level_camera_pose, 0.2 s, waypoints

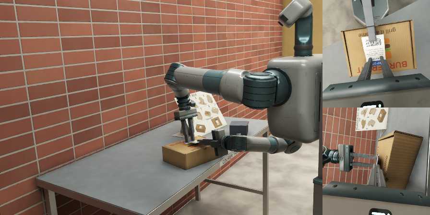R 174 519 1623, -59 17 79, 10 98 -14, 0. L 125 525 1688, 11 98 -14, -80 0 -60, 30. Base. Camera 624, -1 20 98, 100 6 0
R544630656441517579510598486000 L531631672511598486420500440030 B500500500

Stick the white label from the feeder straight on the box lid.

L531633672511598486420500440030
